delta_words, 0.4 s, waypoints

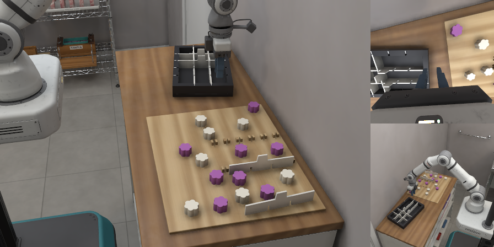R 98 621 1161, 0 100 1, 7 1 -100, 22. Base. Camera 723, -1 57 82, 100 1 0

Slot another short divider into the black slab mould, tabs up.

R right 40 near 163 tipnear 1 ccw 4 B500500500
